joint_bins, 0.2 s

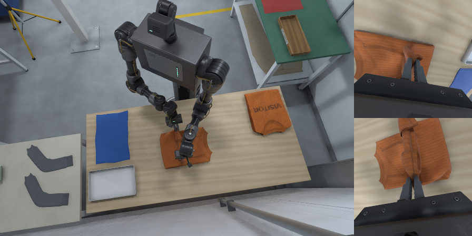R joints 15 2 -77 99 -8 -76 52, 292 131 160, 30 34 -89, 60 -79 -11, 7. L joints 2 -5 4 103 11 -95 21, 458 254 161, 18 -9 -98, 57 -80 18, 8. Torso joints 945. Base. Camera 616 380 1590, -26 -19 -95, -47 88 -5

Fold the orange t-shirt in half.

128 123 118 112 136 145 131 18 125 130 135 119 127 133 123 17 128 128 128 128
